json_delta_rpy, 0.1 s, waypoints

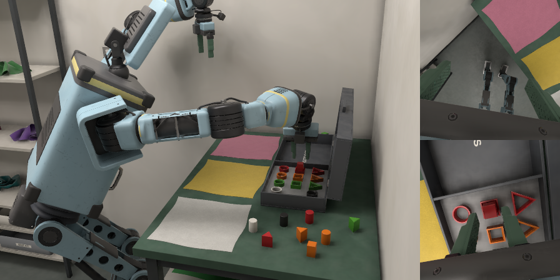R 679 -293 99, 14 17 -98, 80 -60 0, 34. L 518 193 392, 0 0 -100, 0 -100 0, 110. Base. Camera -47 -1478 718, 30 88 -37, 94 -34 -5

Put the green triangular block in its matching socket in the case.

{"right": {"position": {"x": -23.4, "y": -36.3, "z": 24.6}, "rotation": {"roll": 1.3, "pitch": -2.0, "yaw": -4.9}, "grip": 0.34}, "left": {"position": {"x": -0.4, "y": -0.3, "z": -0.1}, "rotation": {"roll": -0.2, "pitch": 0.2, "yaw": 0.0}}, "base": {"forward": 0.4, "left": -0.6, "turn_left": 0.0}}
